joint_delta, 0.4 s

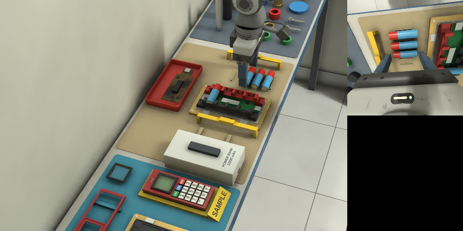R joints 8 30 99 0 52 -3, 597 -76 26, -1 0 -100, 9 100 0, 75. Torso joints 353. Camera 387 948 896, 28 -66 -70, -95 -32 -7

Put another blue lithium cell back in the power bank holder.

R500501502500498505460
